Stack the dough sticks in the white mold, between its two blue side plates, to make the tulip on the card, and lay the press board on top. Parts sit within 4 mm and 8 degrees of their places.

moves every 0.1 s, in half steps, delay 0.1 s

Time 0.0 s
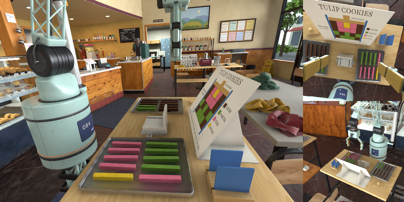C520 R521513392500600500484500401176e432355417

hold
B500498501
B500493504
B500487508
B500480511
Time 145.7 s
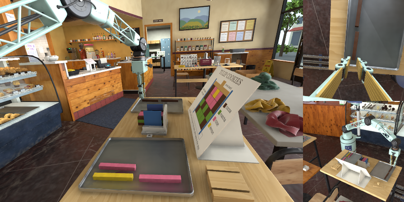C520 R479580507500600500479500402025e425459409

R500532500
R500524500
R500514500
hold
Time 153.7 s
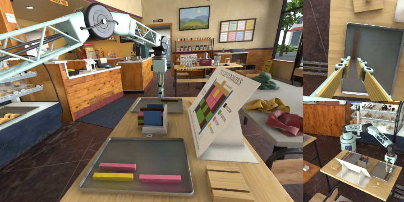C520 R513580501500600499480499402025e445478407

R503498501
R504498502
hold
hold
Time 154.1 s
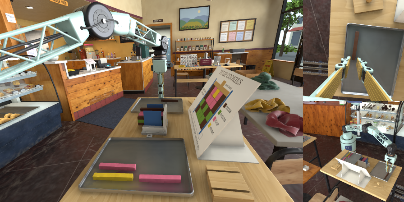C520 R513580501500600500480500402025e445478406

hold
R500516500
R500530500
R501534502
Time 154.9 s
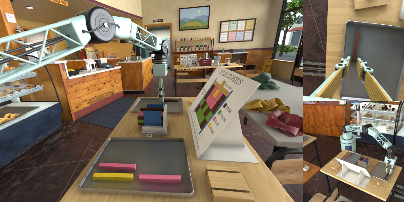C520 R513586502500600500480500402025e446481407

hold
R500500500500500500485
hold
hold
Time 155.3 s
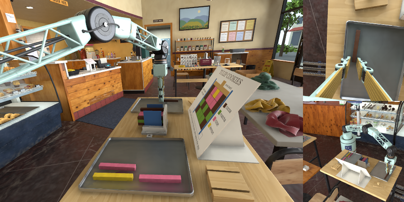C520 R513586502500600500480500402025e446480407

hold
hold
hold
R500498500
R500488500
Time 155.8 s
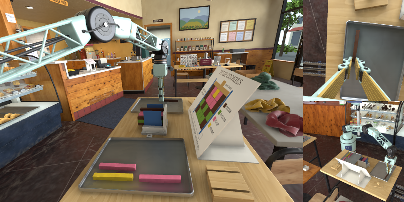C520 R513586502500600500480500402012e446480407

R500474500
R500462500
R500462500
R500476500
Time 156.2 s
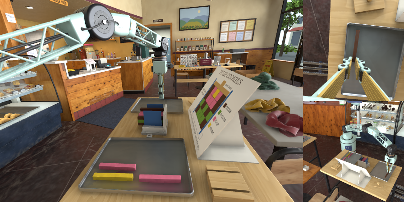C520 R513580502500600500480500402012e446478407

hold
hold
hold
hold
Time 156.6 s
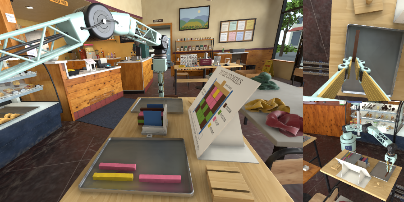C520 R513579502500600500480500402012e445478407

hold
R499502498
R497502499
hold
hold
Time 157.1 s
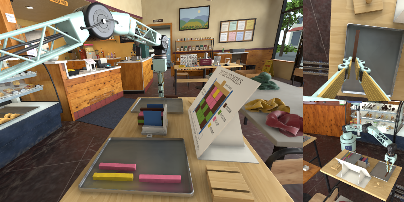C520 R513579502500600500480500402012e445478406

hold
R487490470
R473480439
R464466417
R462470413500498500500
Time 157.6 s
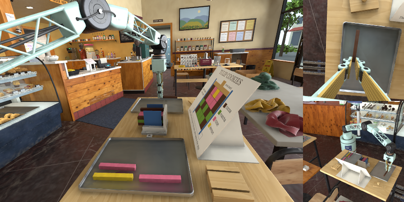C520 R511579498499600499480499402012e443467402

R459470408
R457464405498498501500
R456466403
R455466401497498502500
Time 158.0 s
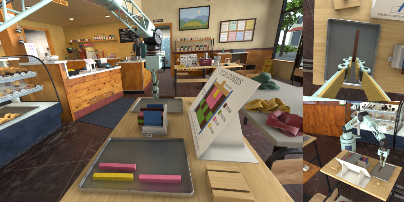C520 R503572478501600501481502402012e436439388

R456466403
R456466403495498503500
R456468403495498503500
R456468403495498503500
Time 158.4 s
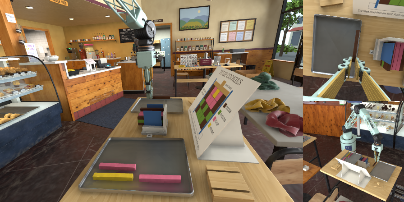C520 R492564454502600502482503402012e428420372

R458470402495498503500
R459472401
R463482399
R466490397495498503500
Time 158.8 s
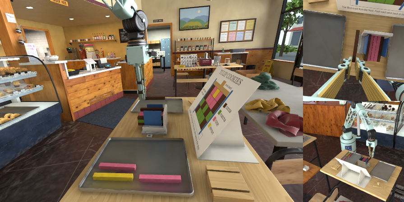C520 R483558432502600502484503401012e420405357

R472504403
R478514416
R487528447
R496540477495500503500
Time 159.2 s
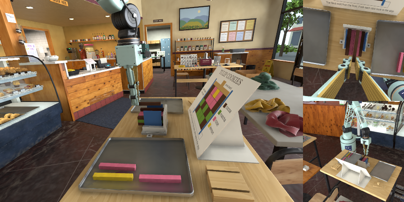C520 R477559412502600502485503401012e415397345

R503542493
R509534495
R514522492
R514516492
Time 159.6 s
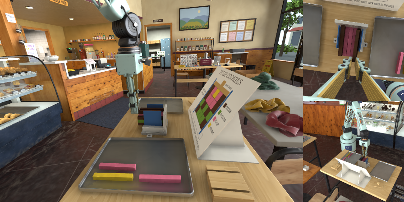C520 R477567408500600500485500401012e419399347

R512512493
R509508495
R505504497
hold
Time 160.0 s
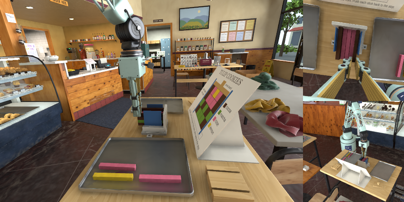C520 R480569406500600500485500401012e421401347

hold
R500500500500500500509
hold
hold
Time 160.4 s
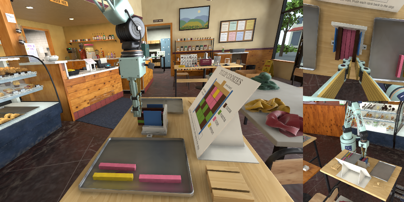C520 R480569406500600500485500401013e422401347

hold
hold
R485498502
R465496504500500500504
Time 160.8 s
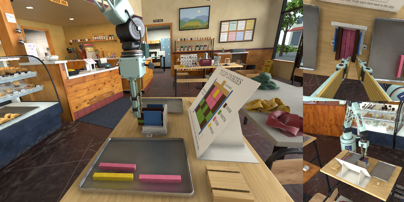C520 R480569406500600500484500401021e422401347

R459498485
R466506455
R470512427500498500500
R467514413
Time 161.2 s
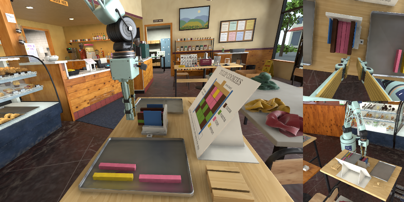C520 R472570400501600500485500401025e417398345

R464514408
R464514408498498501500
R464514408
R464514408497498502500
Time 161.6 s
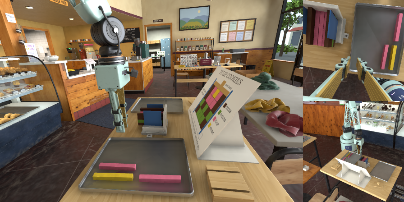C520 R464573380501600501486502401025e414392335

R464516408497498502500
R464516408
R467516413
R470518422497498502500
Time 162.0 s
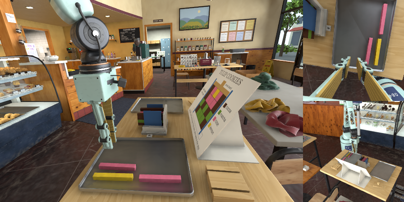C520 R458576363501600502487502401025e412389326

R476518440
R482516455
R490508476
R497504490
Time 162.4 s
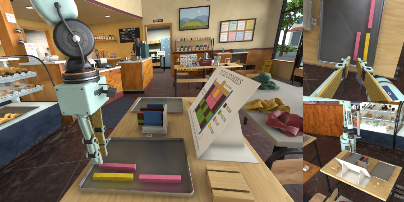C520 R452580348500600502488502401025e413387320

hold
hold
R500514500
R498526501
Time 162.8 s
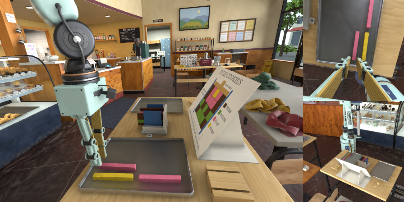C520 R452581348500600501488501401025e413388321

R500530500
R500522500
R500514500
R500506500
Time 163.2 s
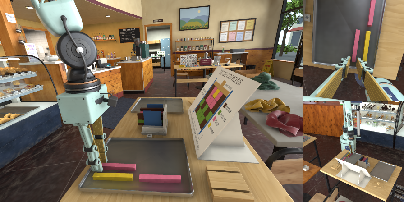C520 R452586348500600500488500401025e419391324

hold
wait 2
R500500500500500500485
hold
hold
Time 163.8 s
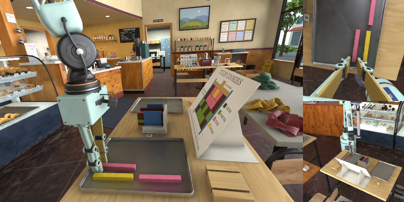C520 R452587348500600500488500401025e419391325

hold
hold
hold
R500498500
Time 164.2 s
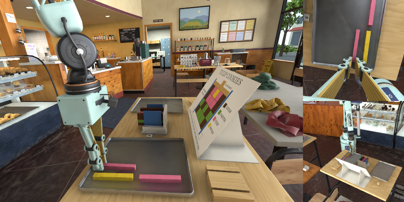C520 R452587348500600500488500401012e419391325

R500486500
R500472500
R500464500
R500464500
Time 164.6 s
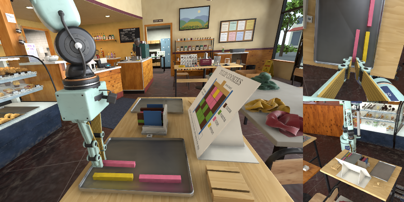C520 R452583348500600500488500401012e416389323

R501476502
R500492500
hold
hold
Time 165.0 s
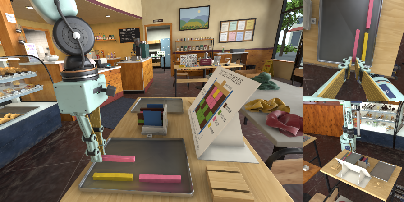C520 R452579348500600500488500401012e412387320

R511486531
R526472564500502500500
R534464584
R538462591500502500500
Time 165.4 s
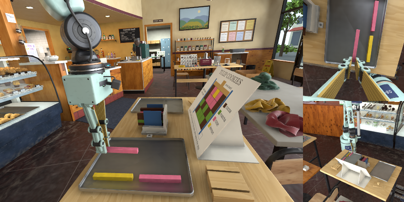C520 R454576354500600500488500401012e410387321

R538460599
R538460599502502499500
R538460596
R539460598
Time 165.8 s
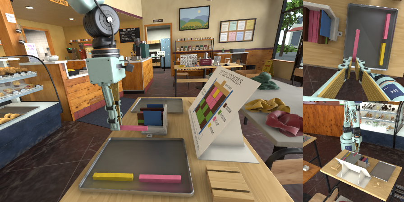C520 R463566377500600498486498401012e409388328

R539462598504502500500
R538466599
R535476602
R532488604
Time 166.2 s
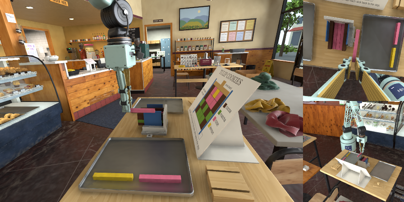C520 R471557398500600499485499401012e411392337

R527508596
R521522578
R513536546
R505542516
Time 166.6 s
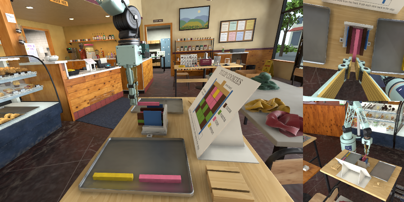C520 R476560417500600498485498401012e416399349

R500536504
R499530503
R500522504
R502516503
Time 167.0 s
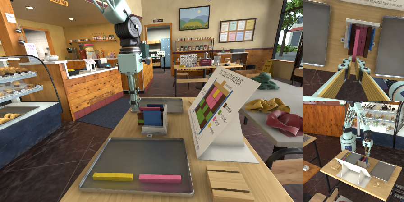C520 R476567418500600499485499401012e419402353

R502510503
R500508500
hold
R500502500500502500509
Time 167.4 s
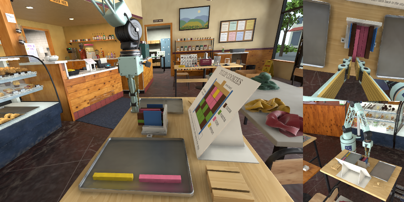C520 R477569419500600500485500401012e420403354

hold
R500500500500500500500
hold
R496500500
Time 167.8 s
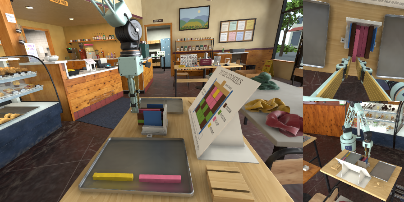C520 R477569419500600500484500401021e420404354

R479500503
R463498508
R472498519
R496500525
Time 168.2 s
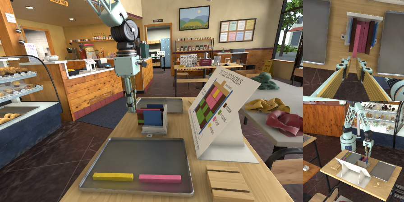C520 R471569420501600500484500401021e418402354

R523502514
R534500498
R531500493
R521500497
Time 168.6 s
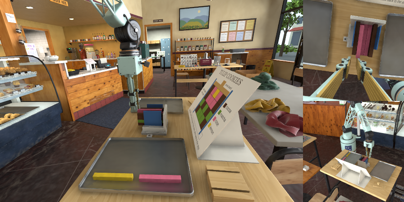C520 R476569422500600500484500401021e419404356

hold
hold
hold
R494498501
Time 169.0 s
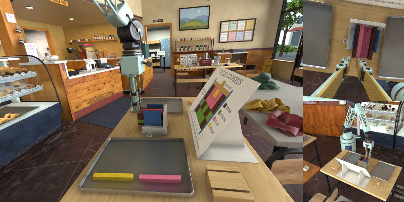C520 R478569422500600500484500401021e421405356

R486496497500500500504
R483500468
R483506436500498500500
R478510413
